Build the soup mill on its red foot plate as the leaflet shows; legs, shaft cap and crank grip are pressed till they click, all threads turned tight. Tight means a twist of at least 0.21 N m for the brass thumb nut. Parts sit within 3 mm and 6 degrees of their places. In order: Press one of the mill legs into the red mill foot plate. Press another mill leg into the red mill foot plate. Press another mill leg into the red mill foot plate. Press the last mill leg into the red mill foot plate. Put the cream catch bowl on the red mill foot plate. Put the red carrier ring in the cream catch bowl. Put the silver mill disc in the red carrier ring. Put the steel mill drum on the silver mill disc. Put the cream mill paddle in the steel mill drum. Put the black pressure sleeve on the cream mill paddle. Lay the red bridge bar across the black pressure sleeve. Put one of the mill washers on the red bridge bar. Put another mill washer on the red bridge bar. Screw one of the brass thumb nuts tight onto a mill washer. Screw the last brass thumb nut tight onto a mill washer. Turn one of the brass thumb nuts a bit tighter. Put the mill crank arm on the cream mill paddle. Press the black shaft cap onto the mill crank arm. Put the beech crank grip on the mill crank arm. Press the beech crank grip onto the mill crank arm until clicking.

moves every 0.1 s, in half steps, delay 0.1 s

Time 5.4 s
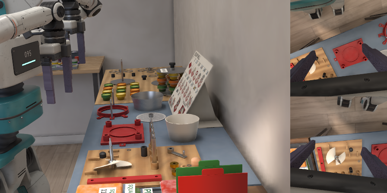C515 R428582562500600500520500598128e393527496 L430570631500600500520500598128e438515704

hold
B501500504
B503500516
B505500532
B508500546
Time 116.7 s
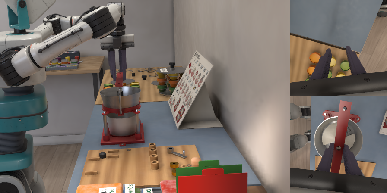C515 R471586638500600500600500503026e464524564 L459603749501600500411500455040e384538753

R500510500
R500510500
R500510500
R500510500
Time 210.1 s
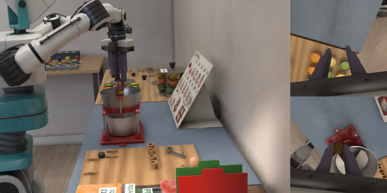C515 R470593663500600500564500423026e455518590 L459603749501600500411500455040e384538753

R498500499498612499500
R498500499498612499500
R498500499500612500500e479474512
R500500500500612500500
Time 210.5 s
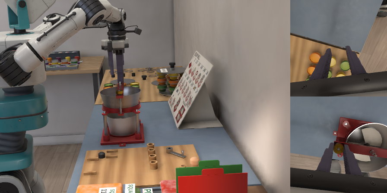C515 R470593663500600500495500400026e453515591 L459603749501600500411500455040e384538753

R500500500500608500500
R500500500500572500500
R500500500500528500500
hold
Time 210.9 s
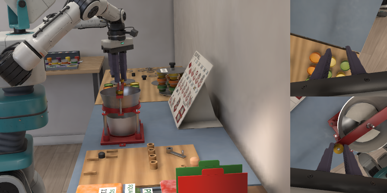C515 R470593663500600500428501430026e448510593 L459603749501600500411500455040e384538753

hold
R500500500500500500510
hold
hold
hold
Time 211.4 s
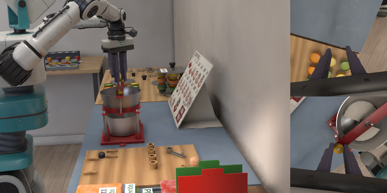C515 R470593663500600500428500431036e448510593 L459603749501600500411500455040e384538753

R500500500500482500500
R500500500500436500500
R500500500500400500500
R500500500500388500500
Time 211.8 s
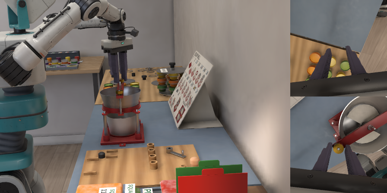C515 R470593663500600500445500417036e450512592 L459603749501600500411501455040e384538753

R500500500500386500500e516518495
R500500500500386500500
R500500500500388500500
R502500501500388500500
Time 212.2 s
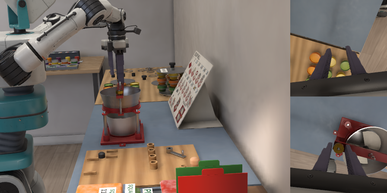C515 R469593663500600500538500407036e455518590 L459603749501600500411501455040e384537753

R500500500500386500500
R500502500500386500500
R500502500500386500500
R500500500500386500500
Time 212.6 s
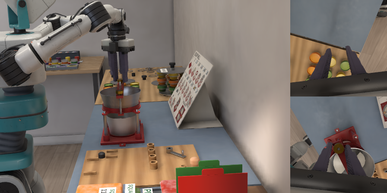C515 R470593663500600500591500459036e458522589 L459603749501600500411501455040e384537753

R500500500500386500500e507514499
R500500500500386500500
R500500500500386500500
R500500500500386500500
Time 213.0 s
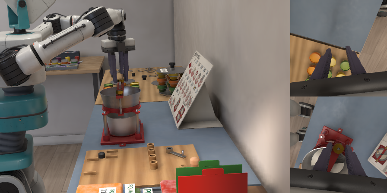C515 R470593663500600500590500543036e460526589 L459603749501600500411500455040e384538753

R500500500500386500500
R500500500500386500500
R500500500500404500464
R500500500500450500500
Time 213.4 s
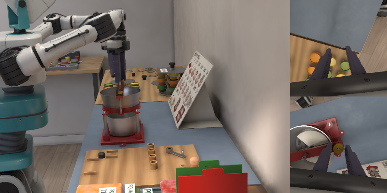C515 R470593663500600500525500597036e462531588 L459603749501600500411500455040e384538753

R500500500500486500500
hold
hold
hold
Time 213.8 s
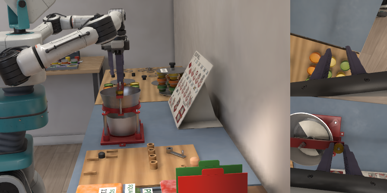C515 R470593663500600500502500600026e462532588 L459603749501600500411501455040e384538753

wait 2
R500500500498544499500e495488502
R500500500498586499500
R500500500500600500500
R500500500500602500500
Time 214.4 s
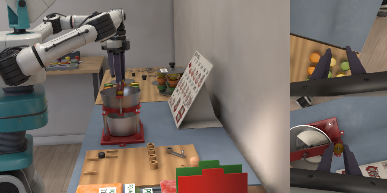C515 R470593663500600500551500586026e461529588 L459603749501600500411501455040e384537753

R500500500500602500500e490480502
R500500500500600500500
R500500500500600500500
R500500500500598500500
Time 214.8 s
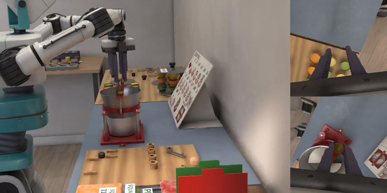C515 R470593663500600500594500535026e460526589 L459603749501600500411500455040e384538753

R500500500500578500500
R500500500500556500500
R500500500500548500500
R500500500500546500500
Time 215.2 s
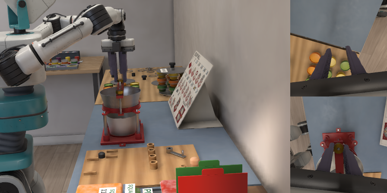C515 R470593663500600500598500481026e459524589 L459603749501600500411500455040e384538753

R500500500500544500500
R500500500500544500500e492486503
R500500500500546500500
R500500500500546500500
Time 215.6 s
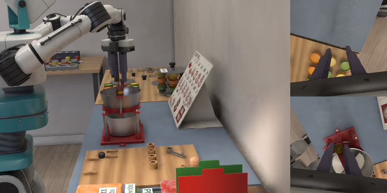C515 R470593663500600500586500448026e457521589 L459602749501600500411501455040e384538753

R500500500500544500500
R500500500500544500500
R500500500500546500500
R500500500500546500500
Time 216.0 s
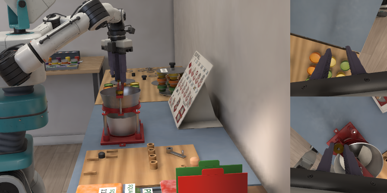C515 R470593663500600500563500422026e456519590 L459603749501600500411500455040e384538753

R500500500500546500500
R500500500500544500500
R500500500500532500500
R500500500500522500500
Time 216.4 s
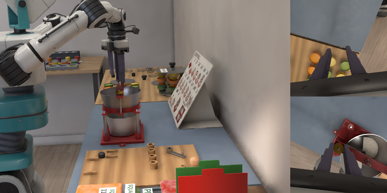C515 R470593663500600500533500406026e455518590 L459603749501600500411500455040e384538753

R500500500500518500500
R500500500500518500500
R500500500500498500500
R500500500500492500500
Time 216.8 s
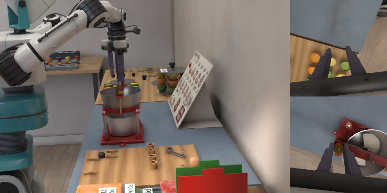C515 R470593663500600500524500403026e454517590 L459603749501600500411500455040e384538753

hold
hold
hold
R500500500500516500500
R500500500500534500500
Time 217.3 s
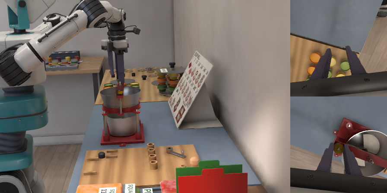C515 R470593663500600500526500403026e454517590 L459603749501600500411500455040e384538753

R500500500500542500500
R500502500500540500500
R500502500500526500500
R500502500500512500500
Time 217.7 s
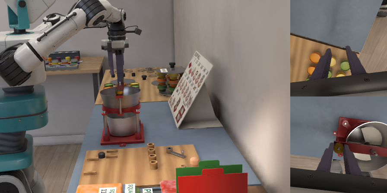C515 R470593663500600500500500400026e453516591 L459603749501600500411501455040e384538753

hold
hold
R500502500500504500514
hold
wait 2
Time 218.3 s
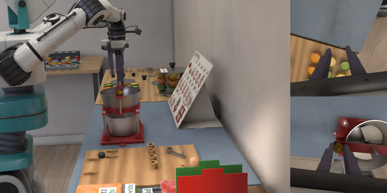C515 R470593663500600500498500400026e453516591 L459603749501600500411500455040e384538753

R500500500
hold
hold
hold
R500480500
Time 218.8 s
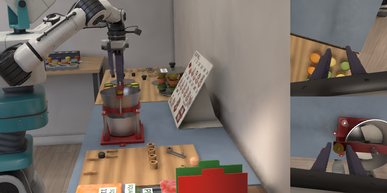C515 R470594663500600500497500400040e453516591 L459603749501600500411500455040e384538753

R500462496500494500500
R501460485500470500500
R502470470500444500500
R503482459500426500500
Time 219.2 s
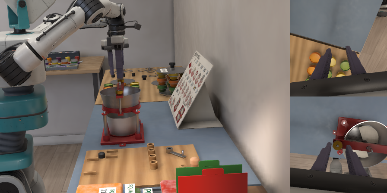C515 R470587661500600500512500401040e453514586 L459603749501600500411501455040e384538753

R503492454500418500500
R501498453500414500500
R501498453499414502500e514508453
R501498453497414501500
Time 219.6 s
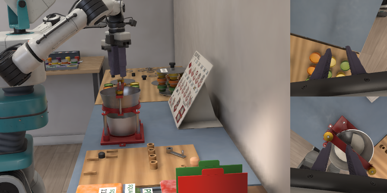C515 R470585651501600501569500427040e458515575 L459603749501600500411500455040e384538753

R501500453498414499500
R503502454500414500500
R503504454499414502500
R501504453499414502500
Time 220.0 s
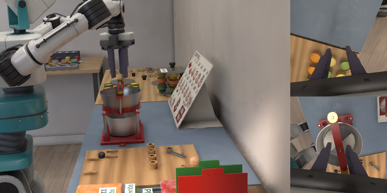C515 R471585640501600500599499485040e461519565 L459603749501600500411500455040e384538753

R500504455500414500500e509518455
R503504454500414500500e506516456
R501506453499414502500
R501506453497414501500
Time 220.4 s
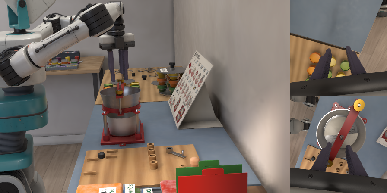C515 R471586632501600501591499541040e462523557 L459602749501600500411501455040e384537753

R501506453498414499500
R502504456500414500500
R502504456499418502500e497518461
R502502461498430499500
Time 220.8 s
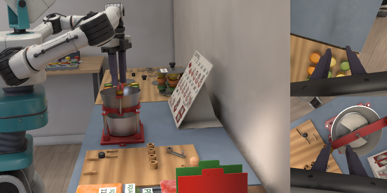C515 R471587621500600501546499589040e463529547 L459603749501600500411500455040e384537753

R501502471500444500500
R500512482499464502500
R500524491497482501500
R502530496
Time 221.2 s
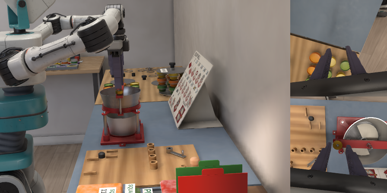C515 R471588615500600501505499600040e463532541 L459603749501600500411500455040e384538753

R501528498500498500460
R498516499
hold
hold
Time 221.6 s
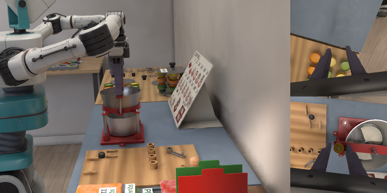C515 R472593614500600500502500600035e463535540 L459603749501600500411500455040e384538753

R500500500
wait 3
R500500500500544500500
R500500500500586500500e494482499
R500500500500600500500
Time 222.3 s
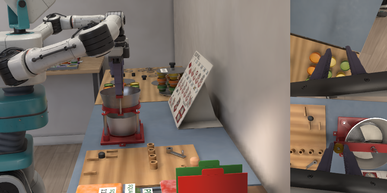C515 R471593614500600500515500599026e463534540 L459603749501600500411500455040e384538753

R500500500500602500500
R502500501500602500500
R502500501500602500500e492480503
R502500501500602500500
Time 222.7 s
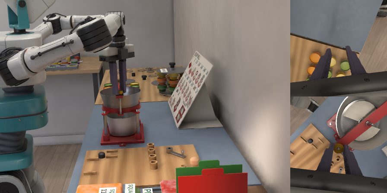C515 R471594614500600500579500561026e462531540 L459603748501600500411501455040e384537753

R501500503500602500500
R501500503500602500500
R502500501500596500500e492478503
R502500501500566500500
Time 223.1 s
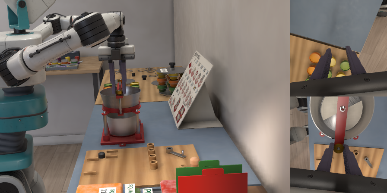C515 R471594614500600500598500479026e460525540 L459602748501600500411501455040e384538753

R502500501500534500500
R502500501500520500500
R504500502500516500500
R504500502500516500500
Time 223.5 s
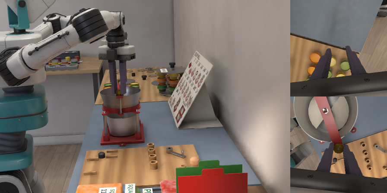C515 R471594614500600500589500454026e459524540 L459603749501600500411501455040e384537753

R502500501500518500500
R502500501500528500500
R502500501500540500500
R502500501500546500500
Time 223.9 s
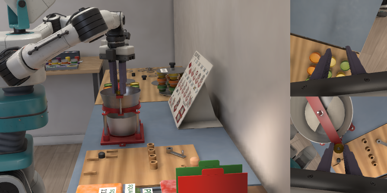C515 R471594614500600500582500442026e459524540 L459603749501600500411501455040e384537753

R502500501500548500500
R502500501500546500500e494486504
R504500502500544500500
R504500502500534500500
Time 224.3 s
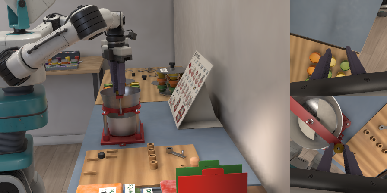C515 R471594614500600500554500416026e458521540 L459602749501600500411501455040e384537753

R502500501500524500500
R503500499500520500500
R503500499500518500500
R504500500500518500500
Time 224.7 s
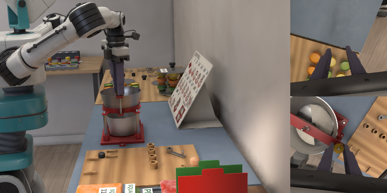C515 R471594614500600500541500409026e458520541 L459603749501600500411501455040e384537753

R500500500500498500500
hold
hold
hold
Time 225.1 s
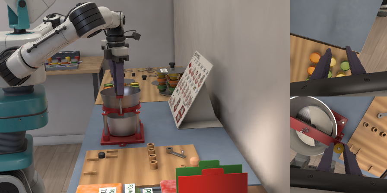C515 R471594614500600500538500407026e458520540 L459603749501600500411500455040e384537753

hold
R500500500500516500500
R500500500500532500500
R500502500500542500500
R500502500500542500500
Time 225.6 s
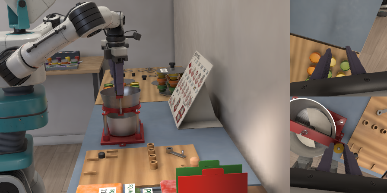C515 R471594614500600500528500404026e457520541 L459603749501600500411500455040e384537753

R500502500500528500500
hold
hold
R501502498500504500514
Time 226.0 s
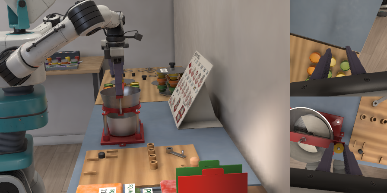C515 R471594614500600500510500401026e457519541 L459603749501600500411501455040e384537753

hold
hold
hold
hold
hold
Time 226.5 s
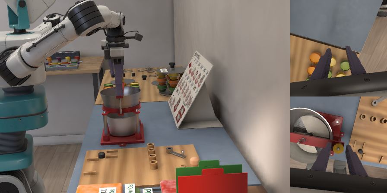C515 R471594614500600500509500400040e457519541 L459603749501600500411500455040e384538753

R500478500
R505460498500494500500
R523466485500470500500
R545484469500444500500e501514480
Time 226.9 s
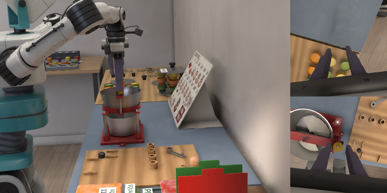C515 R473588613500600500518500402040e456518539 L459603749501600500411501455040e384537753

R562510457500426500500e506530474
R568536453500416500500e512544472
R569562452500412500500
R568582453500412500500
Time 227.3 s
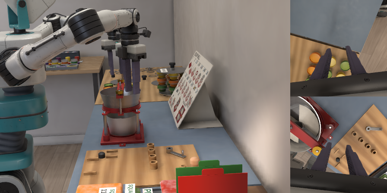C515 R486593604500600500565501424040e457524535 L459603749501600500411501455040e384538753

R568590453500414500500
R568590453501414498500
R568590453501414498500e509546491
R568588453499416497500
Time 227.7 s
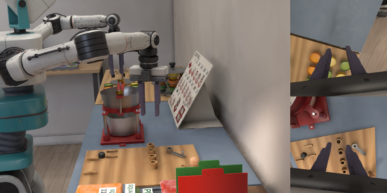C515 R501613594499600500598501480040e461538531 L459603749501600500411501455040e384537753

R561578459499422497500
R550568467501434498500
R537550476501452498500
R526532484501468498500
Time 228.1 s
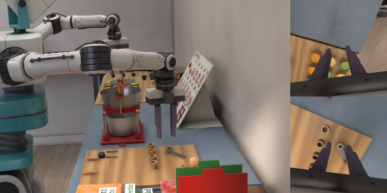C515 R513629585499600500594501533040e463547531 L459603749501600500411501455040e384537753

R513514491501482498500
hold
hold
hold
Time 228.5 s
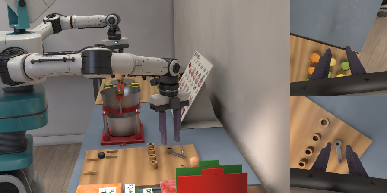C515 R516632583500600500590500544040e463550532 L459603749501600500411501455040e384537753

R497510501
R495522502
R495528502
R499526502
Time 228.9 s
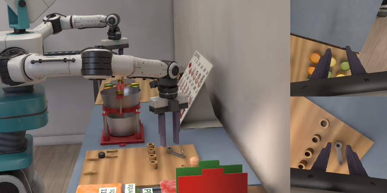C515 R515635584500600500590500544040e463551532 L459603749501600500411500455040e384537753

R502522501
R500520500
R498512499
R500504500
